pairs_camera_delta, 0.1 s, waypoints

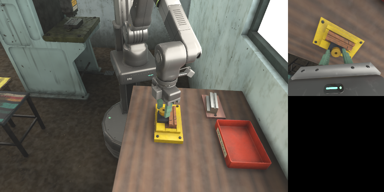R 73 52 704, 0 76 65, 46 57 -68, 40. Camera 568, 0 -76 -65

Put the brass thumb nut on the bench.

position x=+0 y=-1 z=+0 rotation rx=+0.0 ry=+11.9 rz=+10.1
